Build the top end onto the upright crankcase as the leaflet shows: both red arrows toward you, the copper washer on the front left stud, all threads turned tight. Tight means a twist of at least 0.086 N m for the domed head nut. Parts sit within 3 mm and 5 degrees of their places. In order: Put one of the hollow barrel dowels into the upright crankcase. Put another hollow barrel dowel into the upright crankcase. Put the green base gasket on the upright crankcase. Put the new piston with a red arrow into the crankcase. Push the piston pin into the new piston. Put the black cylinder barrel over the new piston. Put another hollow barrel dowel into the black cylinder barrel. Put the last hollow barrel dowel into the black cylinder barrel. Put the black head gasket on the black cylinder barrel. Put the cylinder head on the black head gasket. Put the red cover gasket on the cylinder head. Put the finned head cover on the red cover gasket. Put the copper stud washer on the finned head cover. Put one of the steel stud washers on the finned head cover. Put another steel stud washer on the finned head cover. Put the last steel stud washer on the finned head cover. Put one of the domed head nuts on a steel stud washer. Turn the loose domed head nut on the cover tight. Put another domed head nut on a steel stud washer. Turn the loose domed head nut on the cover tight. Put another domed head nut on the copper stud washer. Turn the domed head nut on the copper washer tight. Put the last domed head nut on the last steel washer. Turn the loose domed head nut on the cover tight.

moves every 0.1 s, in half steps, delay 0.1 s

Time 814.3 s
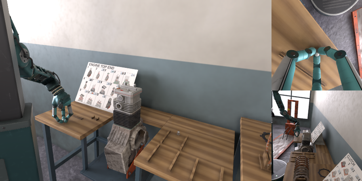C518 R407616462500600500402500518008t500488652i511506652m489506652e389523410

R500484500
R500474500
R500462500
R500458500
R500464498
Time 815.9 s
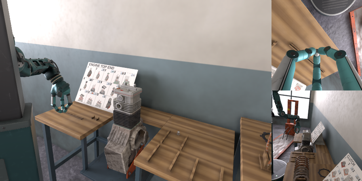C518 R407600462500600500402500518008t500488652i511506652m489506652e389526402

hold
hold
B499500497
B494500489
B488500475
B482501459
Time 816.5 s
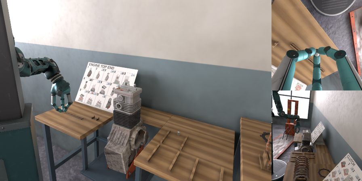C518 R408600462500600500402500518008t500488652i511506652m489506652e390526401

R504498496 B476501446
B471502436
B467502427
R502498498 B464503420
B462503417
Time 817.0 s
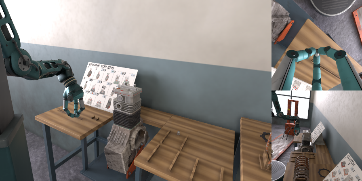C518 R431600446500600500407500536008t500488652i511506652m489506652e402526390

B461504414
B461504416
B463504421
B466503429
B470503437
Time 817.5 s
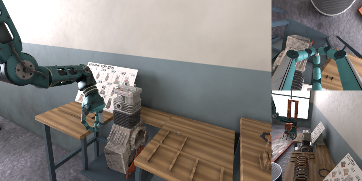C518 R462600415500600500421500561008t500488652i511506652m489506652e418526369

B474503447
R498502504 B480502459
B486502474
R498500504 B492501486
R498500504
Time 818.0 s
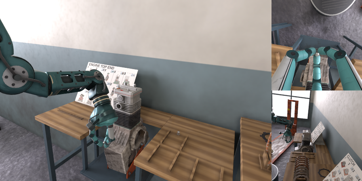C518 R475600391500600500433500574008t500488652i511506652m489506652e424526354

hold
hold
hold
hold
hold
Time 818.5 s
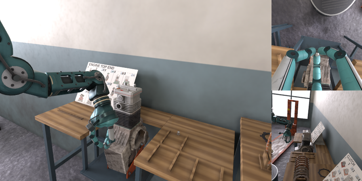C518 R475600390500600500434500575008t500488652i511506652m489506652e424526353

R504488510500492500500 B500500500
R513472524500480500500i491493495m509494495
R521450544500464500500i491493495m508494495
R527430559500450502500i491493495m508494495
R532414573502440502500i491493495m509494495
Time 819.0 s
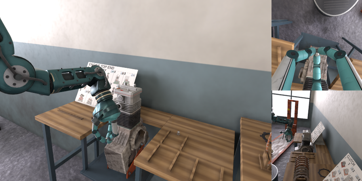C518 R478594395500600500424500565008t500488652i511506652m489506652e425525355

R532408579502434500500i491493495m509494495
R526408583500430498500i491493495m508494495
R520410588500430500500i491493495m508494495
R514414588500430500500i491493495m508494495
R510418588500430500500i491493495m508493495
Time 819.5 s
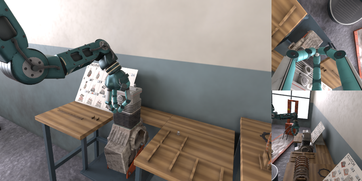C518 R485571416499600500401499512008t500488652i511506652m489506652e430521364

R502426588500430500500i491493494m508493495
R496434588502430500500i491493494m508493495
R490452584502432500500i491493494m508493495
R488470578500436500500i492493495m508493495
R485490564500446500500i492493495m508493495
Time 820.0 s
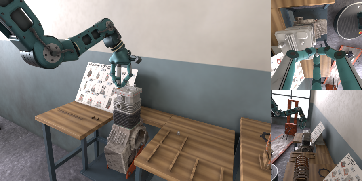C518 R485553439500600500413500451008t500488652i510506652m489506652e436513376

R489508546502460500500i492493495m508493495
R493516526502476500500i492493495m508493495
R496512512502490500500i492493495m508493495
R498506502i492493495m508493495
R500502500502500500500i492493495m508493495
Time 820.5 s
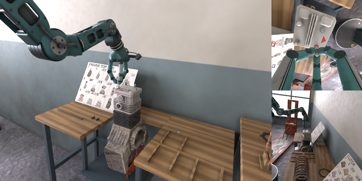C518 R482554450500600500432500426008t500488652i510506652m489506652e437510381

Ri492493495m508493495
Ri492493495m508493495
Ri492493495m508493495
R500504500i492493495m508493495
R500508500i492493495m508493495
R500512500i492493495m508493495
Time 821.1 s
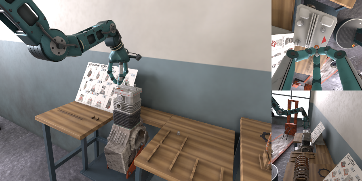C518 R482554450500600501433500426008t500488652i510506652m489506652e437510381

R502514502i492493495m508493495
R502514502i492493495m508493495
R500512502i492493495m508493495
R500510500i492493494m508493495
R500506500i492493494m508493495
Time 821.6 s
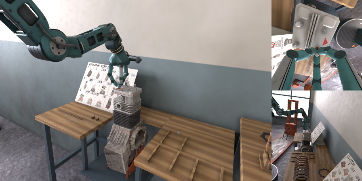C518 R483558450500600500432500426008t500488652i510506652m489506652e437510381

R500502500i491493494m508493495
R500502500498498500500i492493495m508493495
Ri492493495m508493495
Ri492493495m508493495
R500502500500504500500t500508496i490492494m509492494
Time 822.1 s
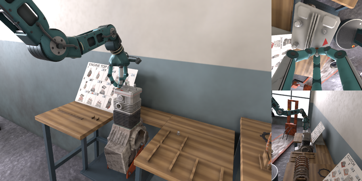C518 R483558450500600500433500426007t500488651i511506651m489506652e437510381

R500500500500520500500i489491493m510491493
R500498498500542500500t500509495i489491493m510491493
R500498498500572500500i489491493m510491493
R500500500500598500500i489491493m510491493
R498498500500612498500i490491493m510491493
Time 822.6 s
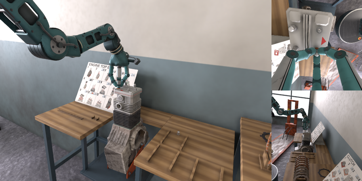C518 R483558450499600500414499448007t500488651i510506651m490506651e436509383

R498498500500614498500t500509496i489491493m510491493
R500498500504616498500i490491494m510491494
R498498498510614498500i490491494m510491494
R498498498516614496500i489491493m510491493
R498498498518614498500i489491493m511491493
